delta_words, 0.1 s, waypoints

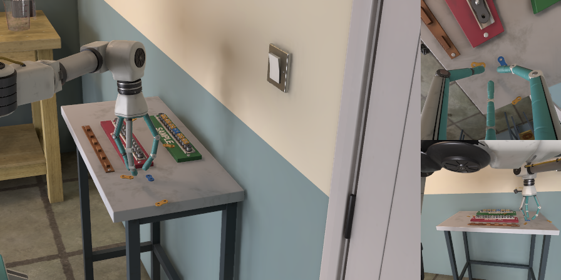R -168 720 1448, 7 100 -5, 81 -8 -58, 31, tips 0 -22 200, 19 11 199, -19 11 200. Base. Camera 756, 1 40 92, 100 -3 0

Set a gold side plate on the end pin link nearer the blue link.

R right 17 up 21 near 33 tipaway 0t500501500i500500500m500500500 B500500500
